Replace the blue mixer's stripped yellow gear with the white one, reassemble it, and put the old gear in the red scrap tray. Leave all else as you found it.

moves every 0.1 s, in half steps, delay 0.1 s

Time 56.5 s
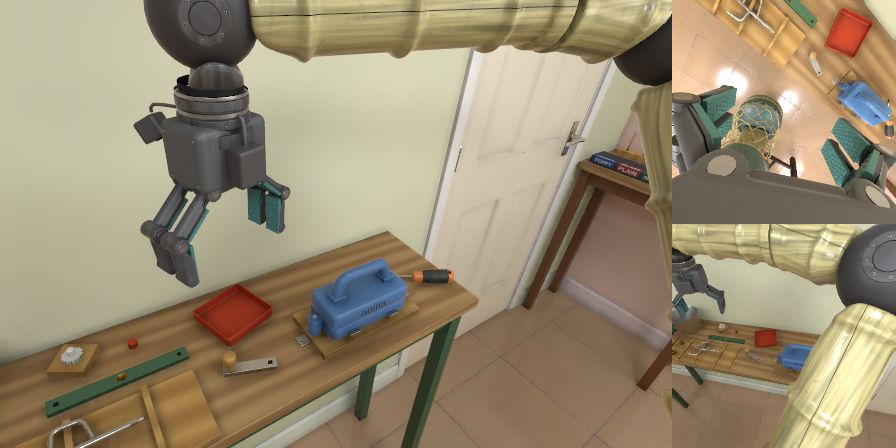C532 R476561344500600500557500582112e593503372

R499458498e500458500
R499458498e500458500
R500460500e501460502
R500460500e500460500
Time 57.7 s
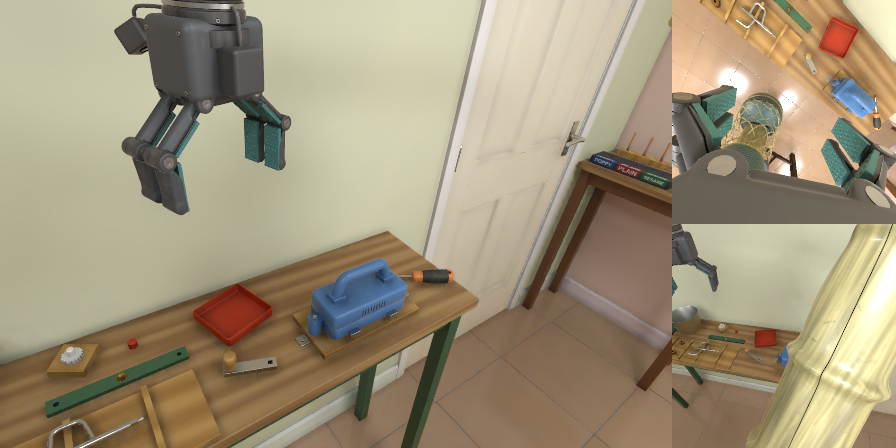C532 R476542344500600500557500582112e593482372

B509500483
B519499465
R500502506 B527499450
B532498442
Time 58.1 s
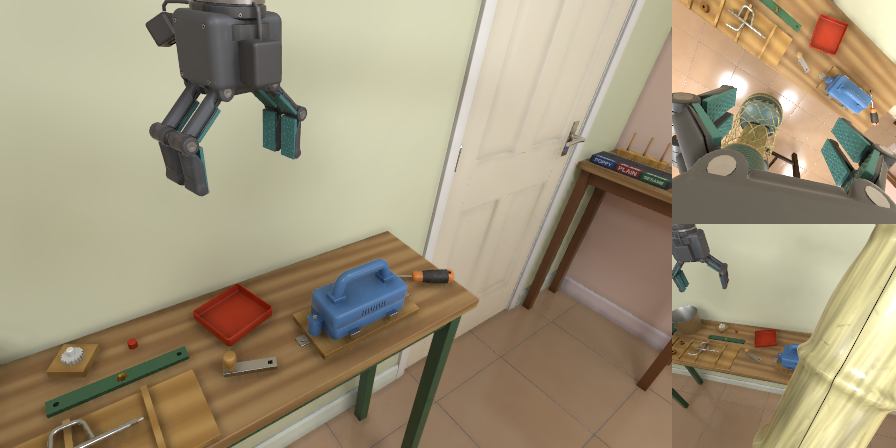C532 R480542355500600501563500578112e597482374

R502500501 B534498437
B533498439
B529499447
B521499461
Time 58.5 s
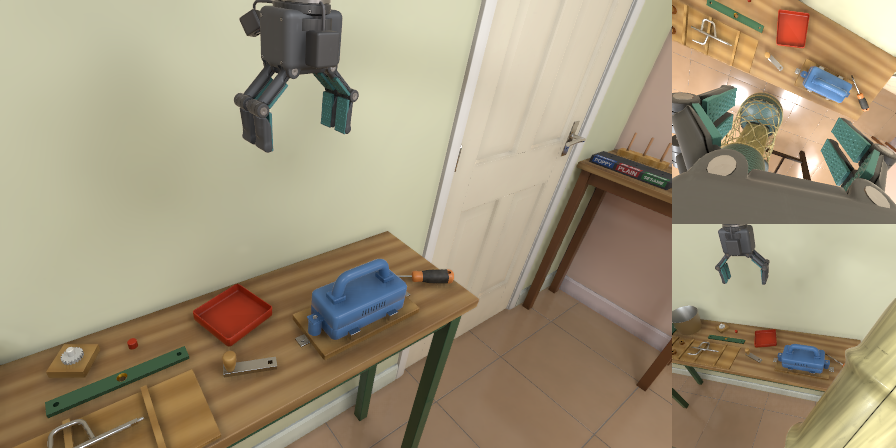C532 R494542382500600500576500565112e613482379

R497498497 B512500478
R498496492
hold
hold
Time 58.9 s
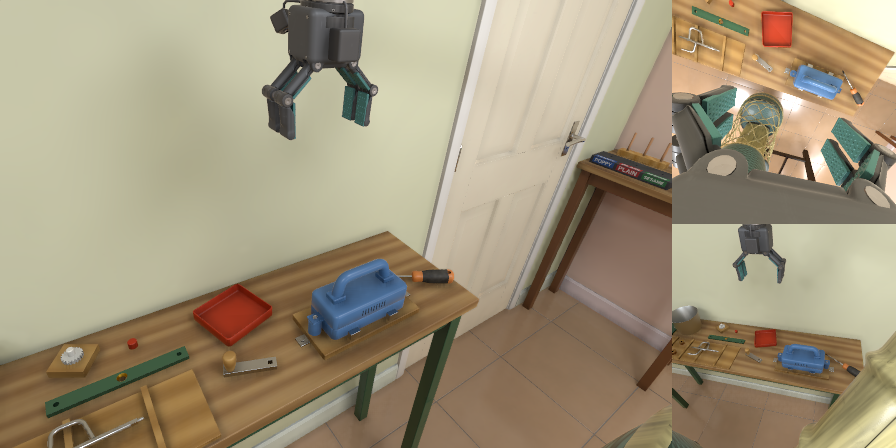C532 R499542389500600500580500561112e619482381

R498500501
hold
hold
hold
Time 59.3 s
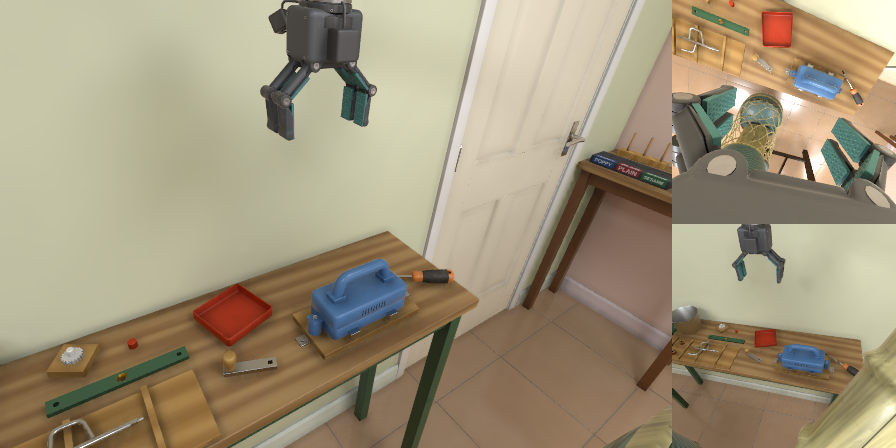C532 R499542389500600500580500561112e618482380

R511510509500496500460
R528524523500490500460
R544538537500486500460
R557548544500482500473e553544532
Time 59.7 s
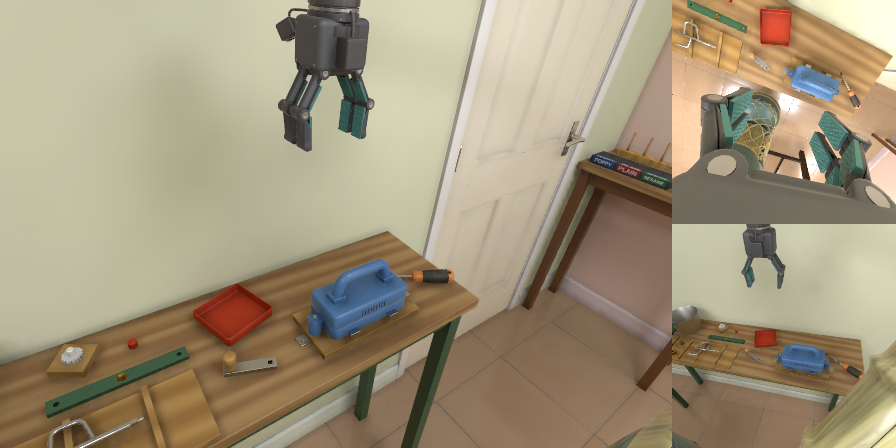C532 R503545393500600500577500564073e621483382

R563554550500478500500e563554536
R566556554500476500500e563554531
R566556554500478500500e562554528
R565556552500478500500e560556526
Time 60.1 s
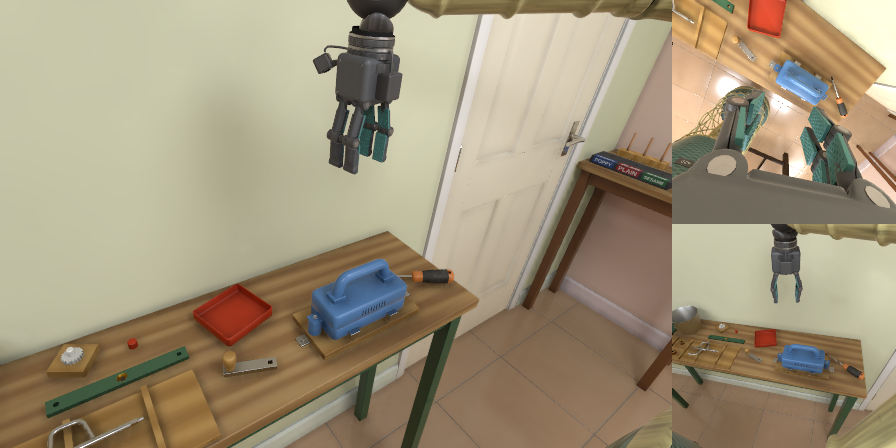C532 R516557404499600500565500576060e634494389

R565556552500478500500e559558522
R565556552502478499500e558558519
R564556554502478499500e556558515
R566558554499478498500e554558513
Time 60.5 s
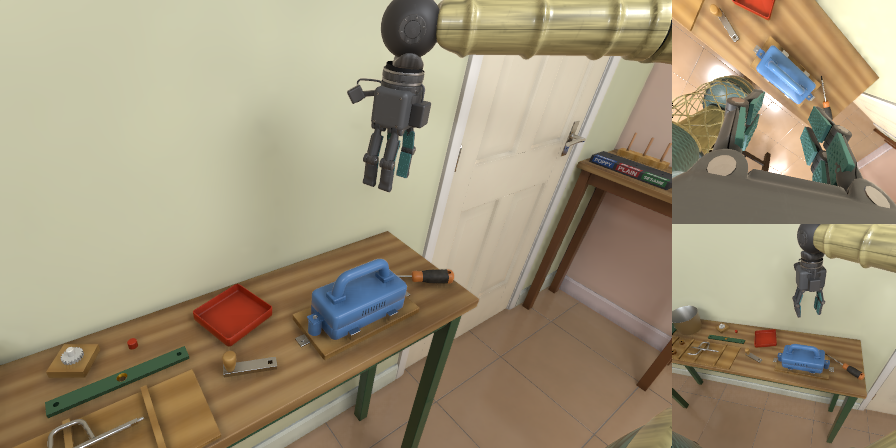C532 R531570416499600500551500586060e648507394

R565556552499476498500e553560511
R565556552502476499500e554560507
R565556552502478499500e551558504
R563556552500478500500e549558502
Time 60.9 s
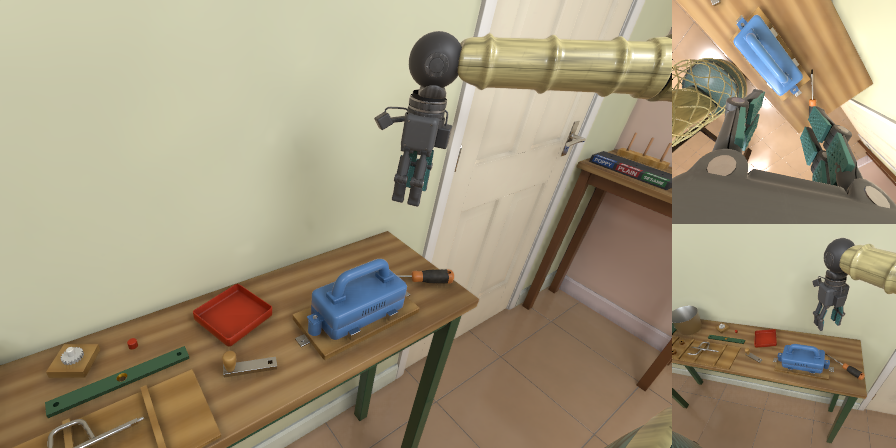C532 R545583428499600500535500594060e660520396

R564556554500478500500e546560501
R564556554502478499500
R565556552502478499500
R565558552501478498500
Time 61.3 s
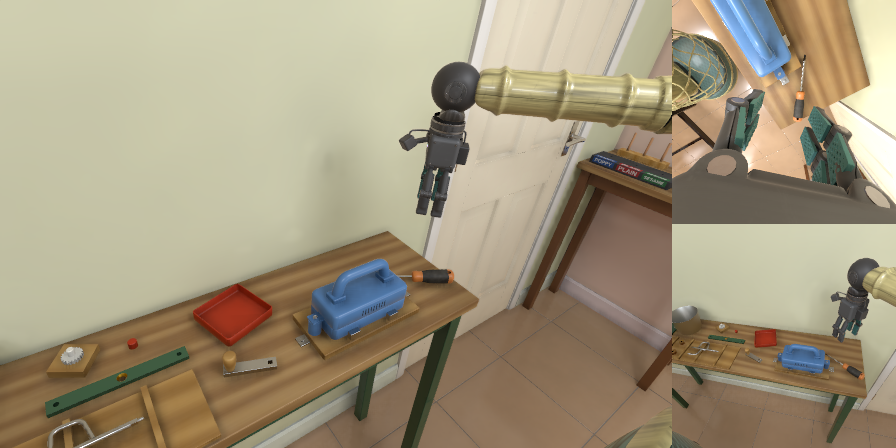C532 R560595440499600500519500598060e671533396

R561560551501478498500
R555566546502480499500e534552494
R547576538502484499500e527554498
R538588529500488500500
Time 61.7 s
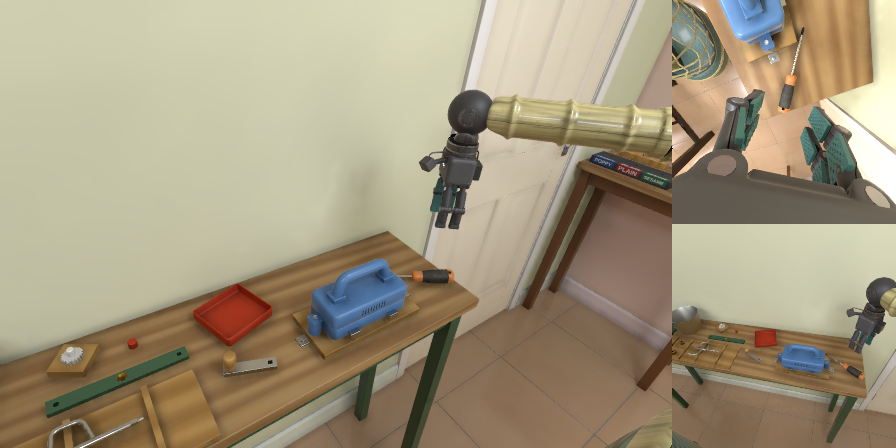C532 R573610450500600500503500600060e679544395

R519596515
R507598504502498499500
R500594500
R499586498
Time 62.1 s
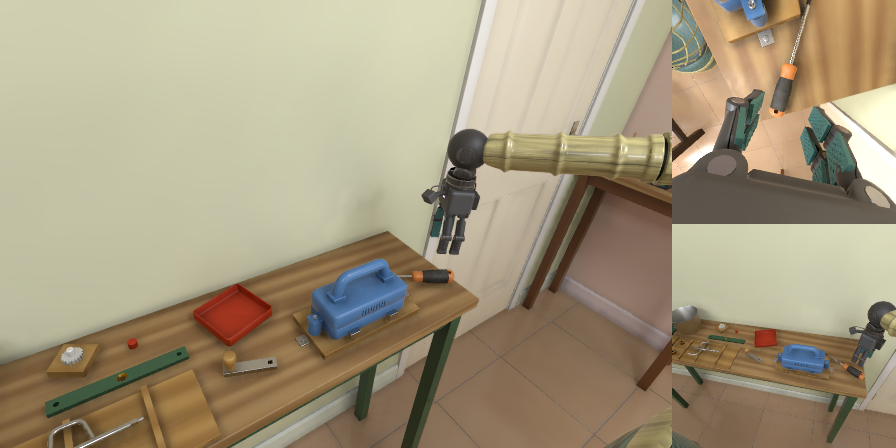C532 R577631454500600500499500600060e680552396

R499566498
R499542498e497514505
R499518498
hold
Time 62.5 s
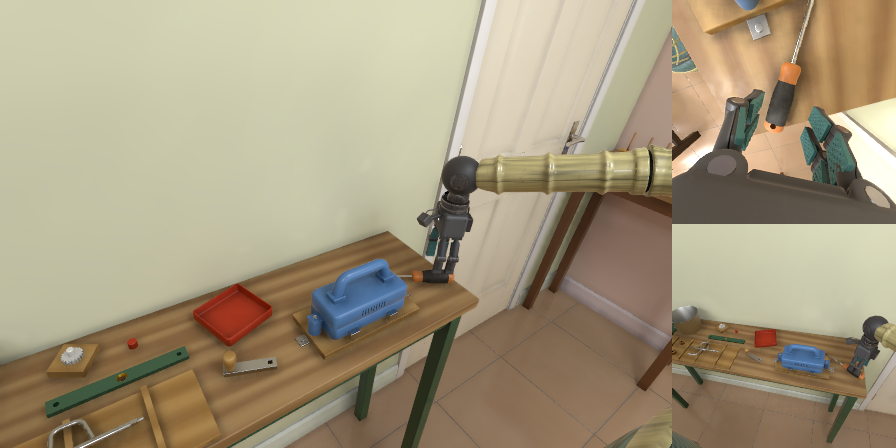C532 R577644454500600500499500600060e679554398

hold
R498498499
hold
R498498499
hold
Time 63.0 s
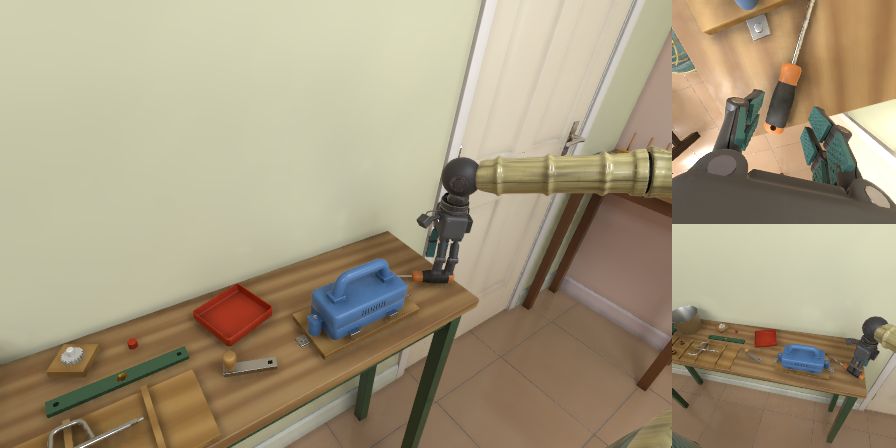C532 R577644454500600500499500600060e679554398

R498498499
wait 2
R496512493500500500491
R492528488
R493536490
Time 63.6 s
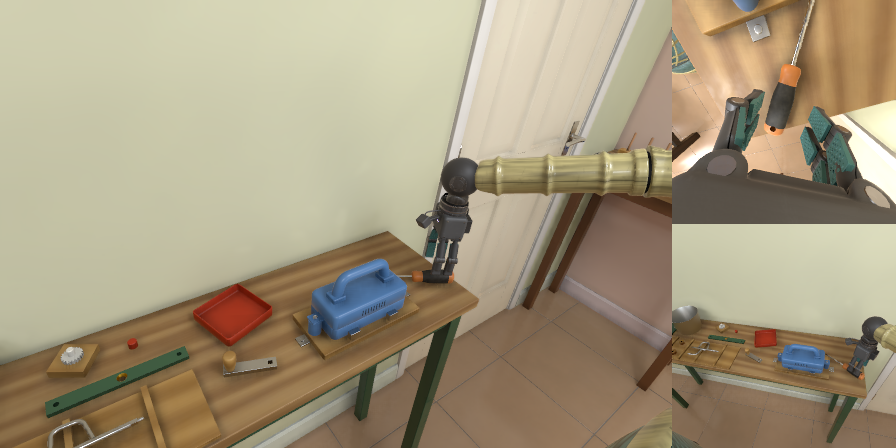C532 R576645453500600500499500600059e678554398

R497536497
R499534498
R499528498
R499516498
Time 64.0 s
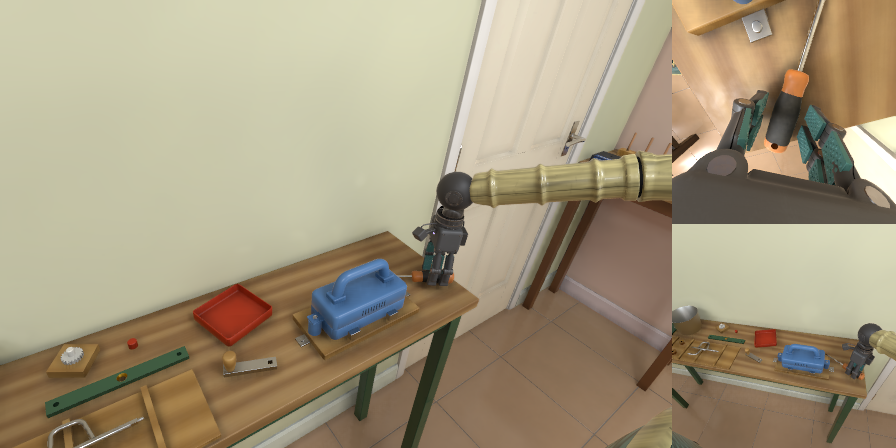C532 R576653452500600500499500600051e676555400

hold
hold
R499498498500502500460
R499498498500502500460
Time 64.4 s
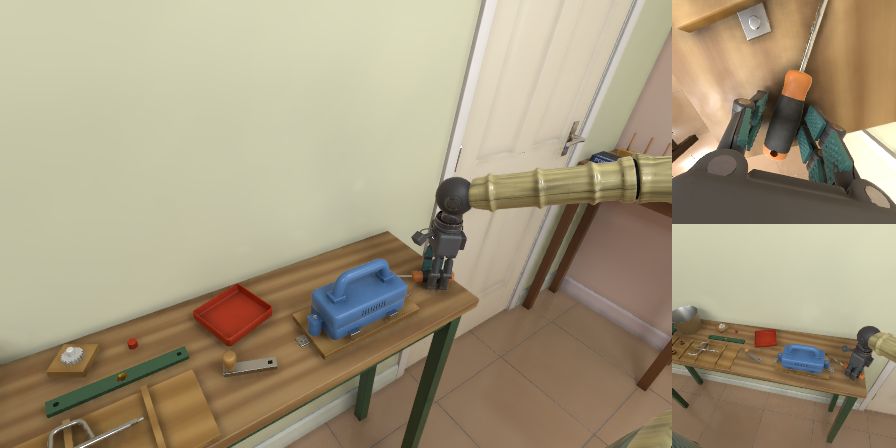C532 R576655452500600500499500600051e675555400

R499500498500500500460
R500500500500500500490
R498498501500500500490
R498498501500500500490
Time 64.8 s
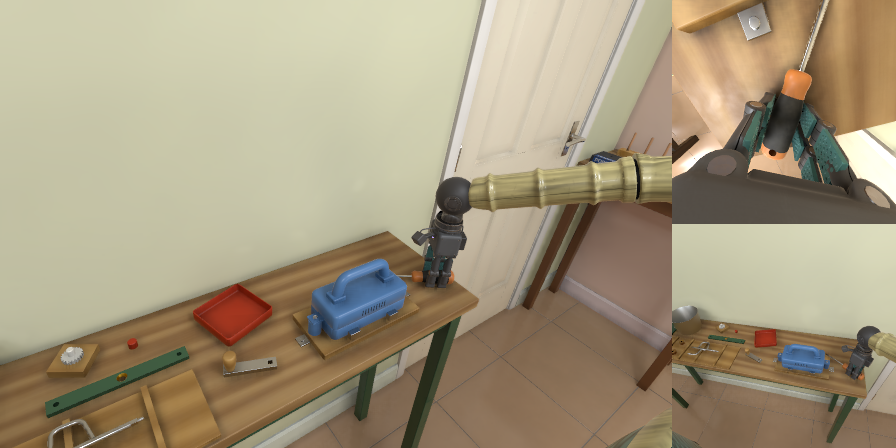C532 R576655452500600500500500600033e675555400

hold
R499500498
hold
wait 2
R499480498
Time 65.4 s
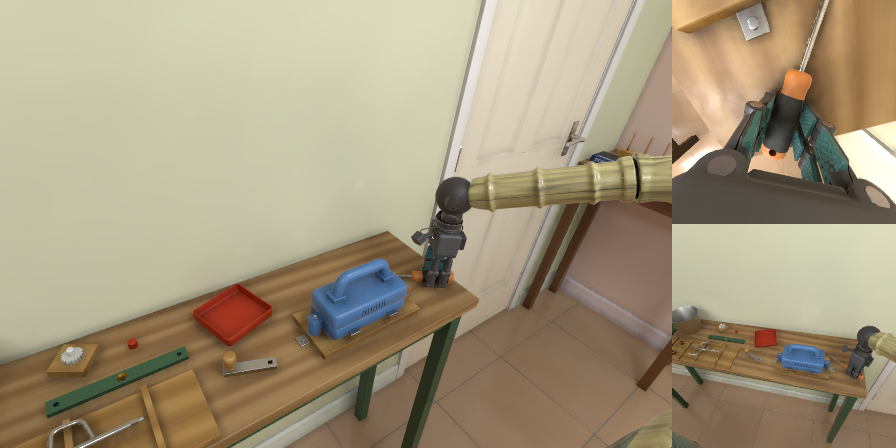C532 R576655452500600500500500600033e675555400

R499462498e512500492
R498446501500498500500e516496489
R499440504500496500500e510492491
R497446518500488500500e498490499
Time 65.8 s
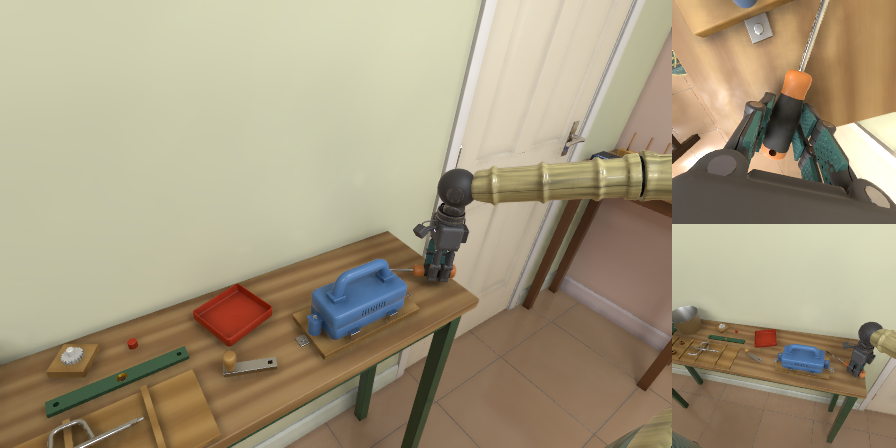C532 R576649452500600500499500600033e677555399

R494462531500480500500
R493482542500472500500
R494494550500468500500
R494498552500466500500
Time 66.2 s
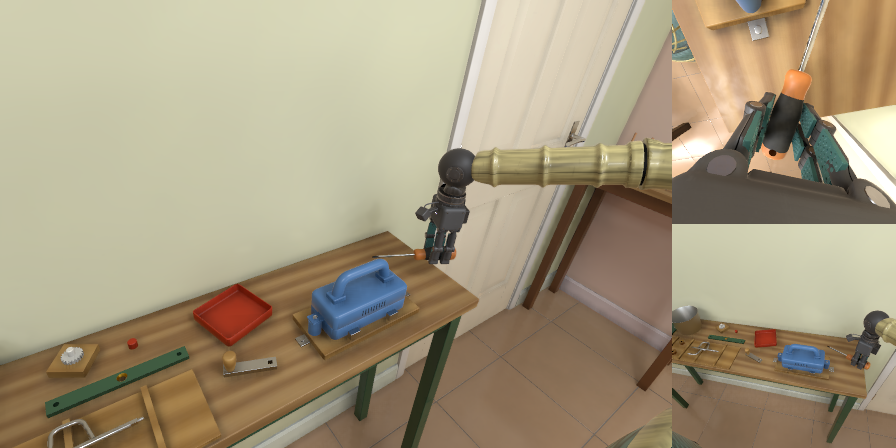C532 R575640458500600500485500599033e675552400

R494498552502466499500
R494498550502466501500
R493500548501466502500
R494506543500470500500e475506516
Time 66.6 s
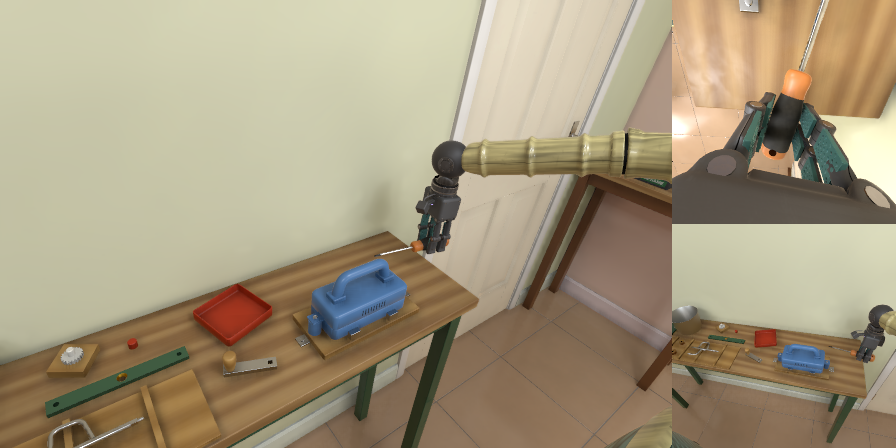C532 R574640470500600500460500592033e668549403

R496512537502476499500e475506516
R498520521502486501500e488504508
R500522506e492506507
R500514500500498500500e497506503
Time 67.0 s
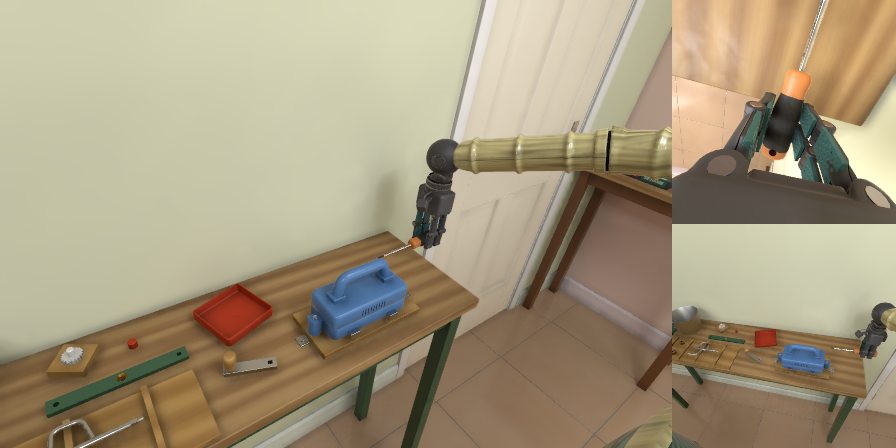C532 R573643478500600500444500583033e663550406

hold
hold
hold
hold
hold
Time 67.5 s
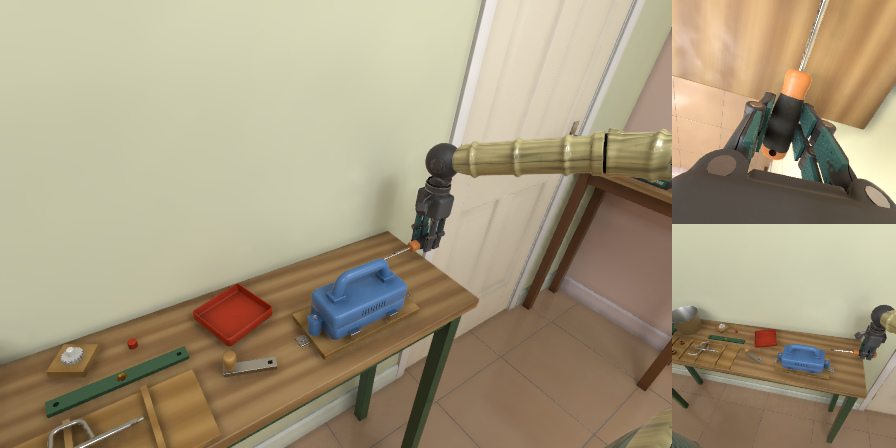C532 R573645478500600500443500582033e662550407

R499498498
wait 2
R502514499
R504532501
R505540503
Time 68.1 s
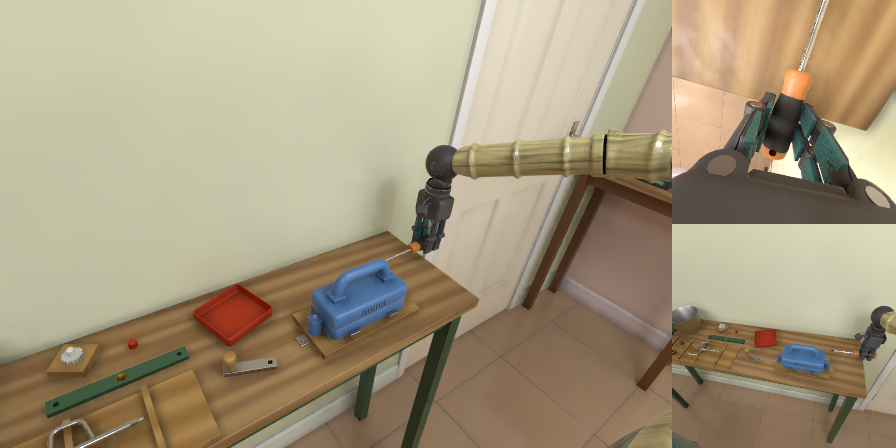C532 R574648478500600500443501582033e662551407

R505534503
R502518499
R499504498
hold
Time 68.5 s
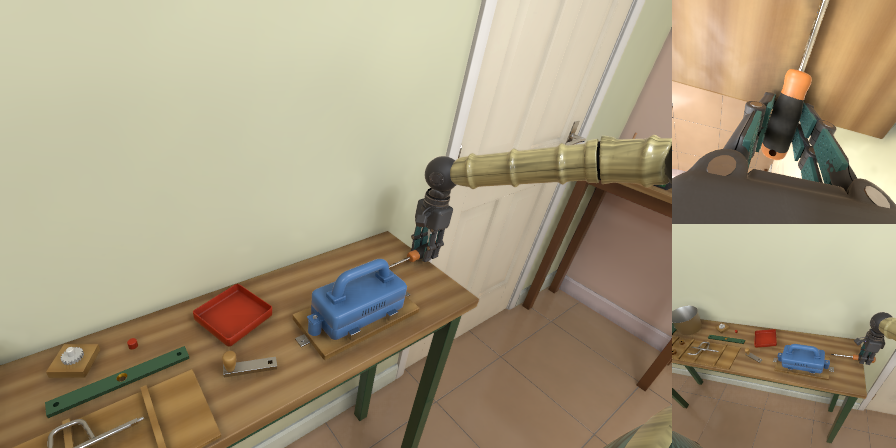C532 R575654479500600500443500582033e661552408

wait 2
R499500498
R499502498
R499504498
R498504499
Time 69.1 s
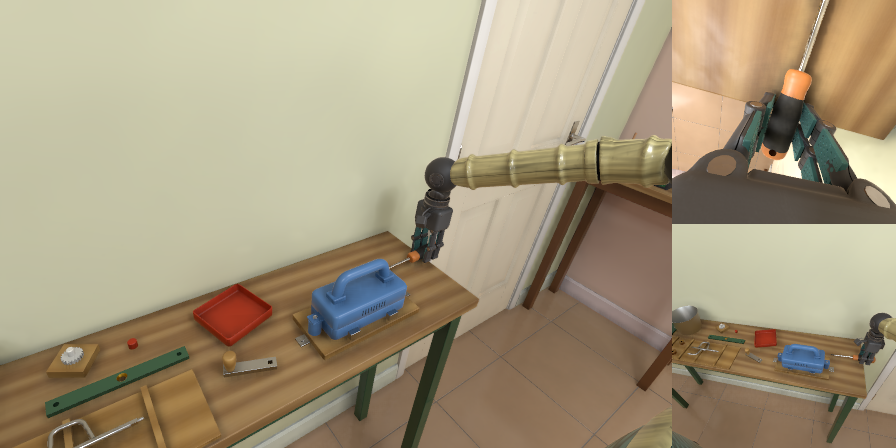C532 R575655479500600500443500582033e661553408

R498504499
R499498498
hold
hold
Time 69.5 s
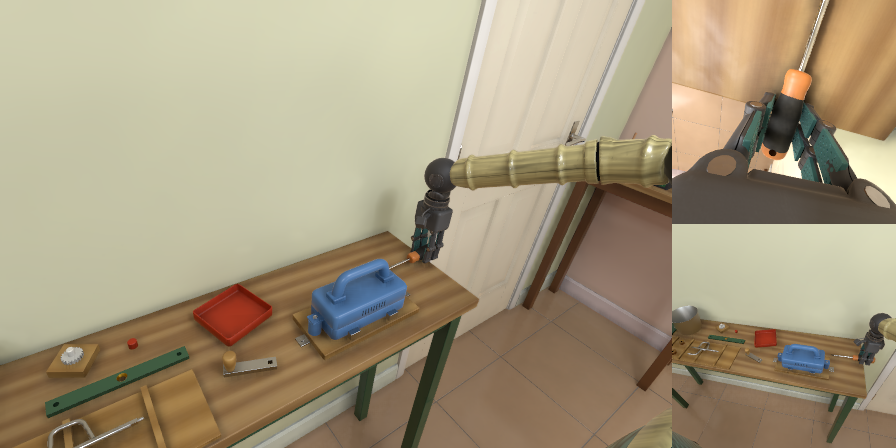C532 R575655479500600500443500582033e661553408

hold
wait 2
R498498501500500500519
hold
hold
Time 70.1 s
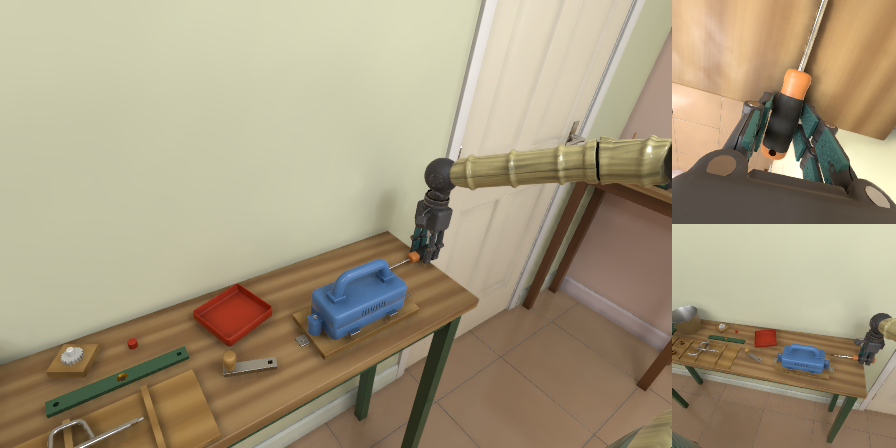C532 R574655479500600500443500582045e661553408

hold
hold
hold
R499500498496502507500
R501498498491502513500
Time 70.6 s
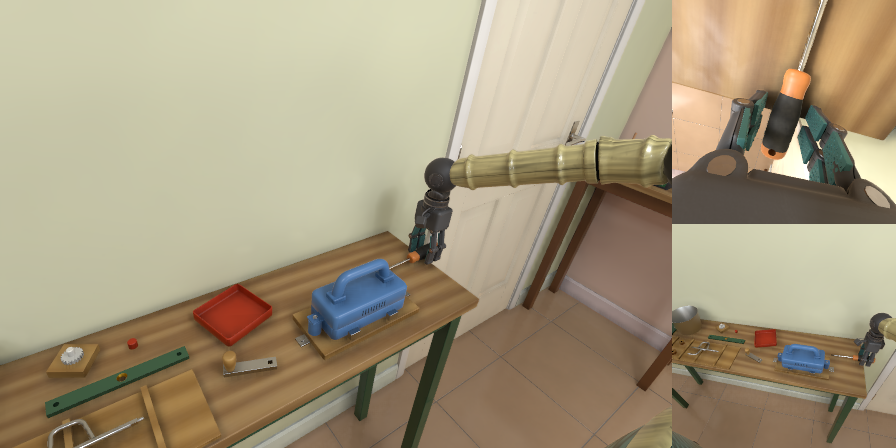C532 R574655479500600499443500582052e661553408

R504498499487500520500
R502498499483500526500
R504500499480502531500
R502498499480502531500
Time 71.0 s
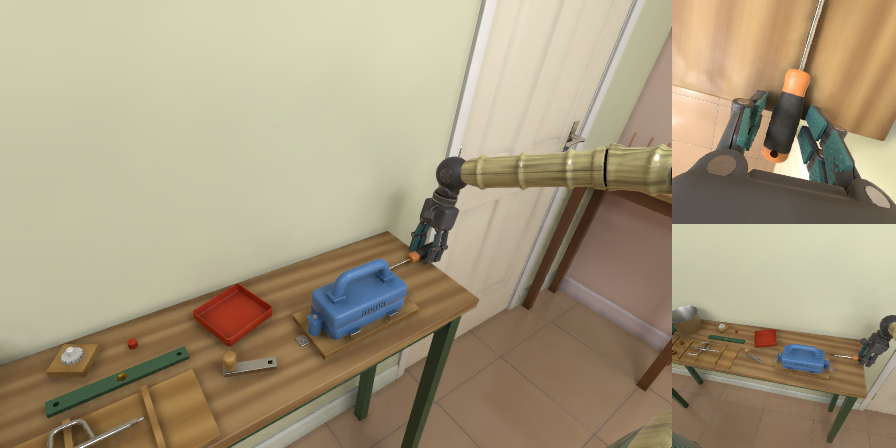C532 R575655479483598488444500583052e665557407

R504498499480502531500
R502498501480502531500
R504500501478500531500
R502500501479500533500
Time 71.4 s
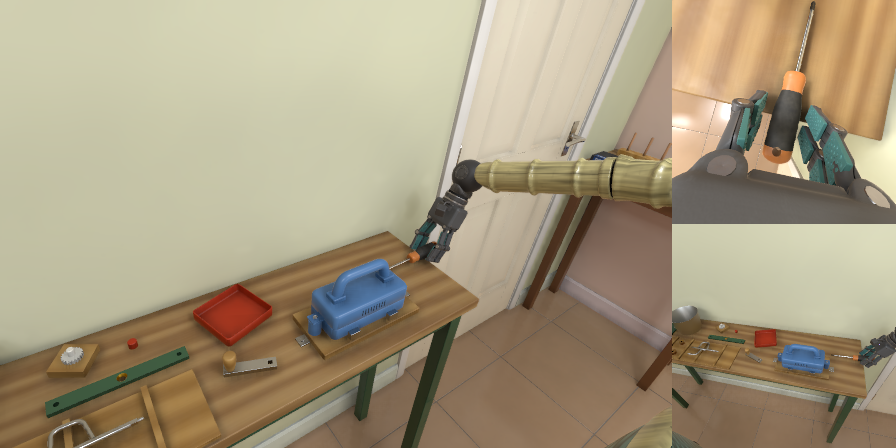C532 R576655479461589474445500583052e669563406

R502500501480500533500
R504500501480500531500
R504500501480500531500
R502500501480500531500
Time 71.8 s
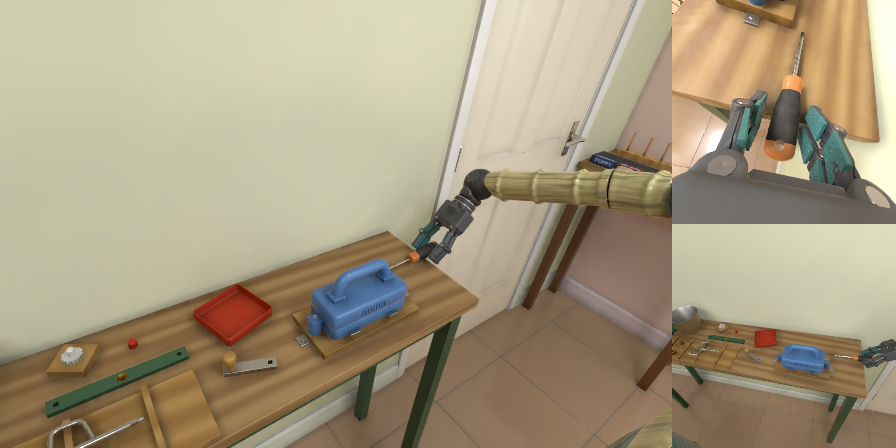C532 R577655480442572461444500583052e669570406

R502500499480500531500
R500500500478500531500
R502500499478502531500
R500500500480502531500
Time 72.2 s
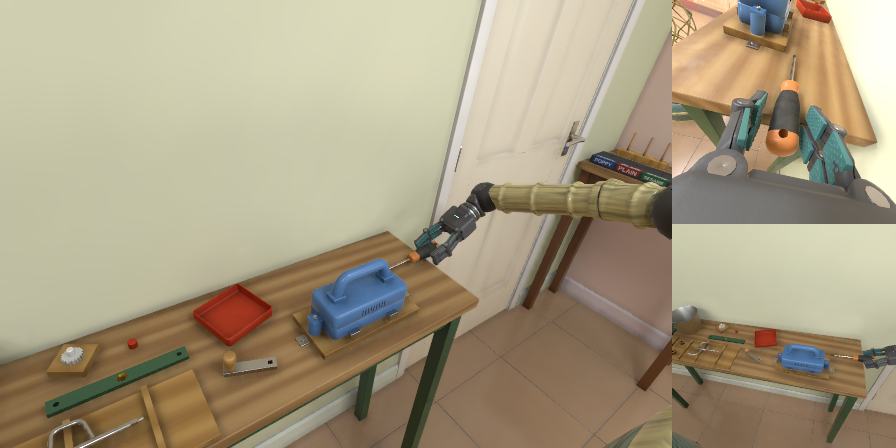C532 R578656480428549452445500583052e666576408

R502502499480500531500
R499500498480500531500e471554515
R499502498479500529500
R501502498481500527500
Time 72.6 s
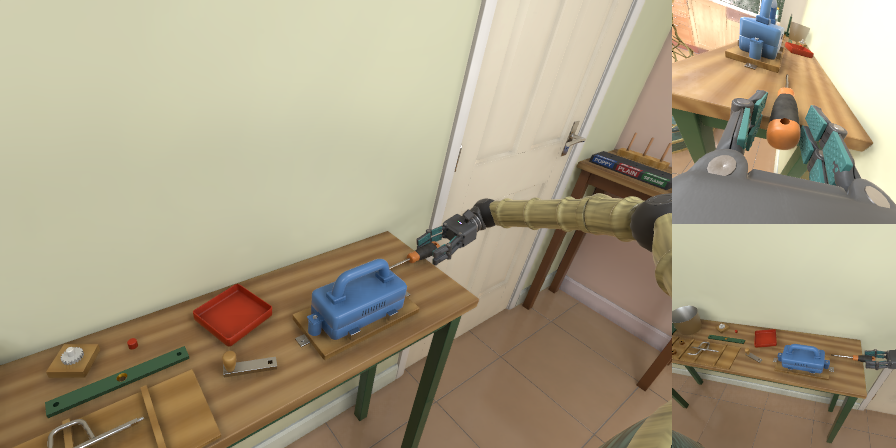C532 R579656481419523447445500584052e662584410

R499500496485500521500
R496500495492500515500
R496500495496500507500
hold
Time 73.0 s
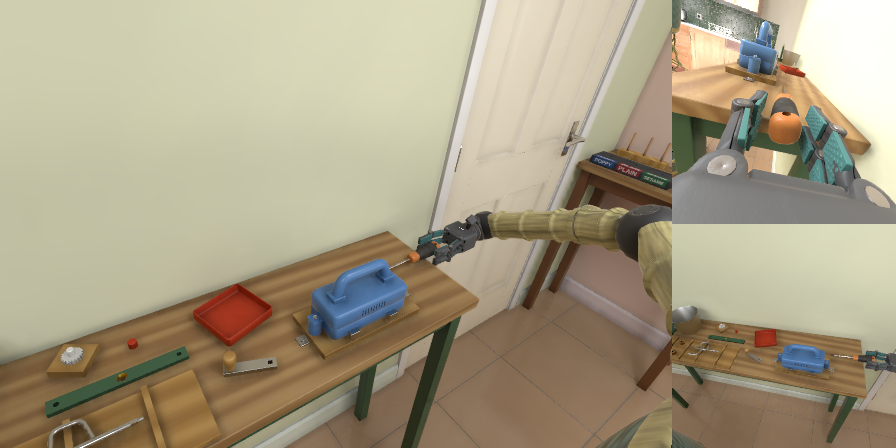C532 R580656482417506445445499584052e658591412

R496498495
hold
hold
hold
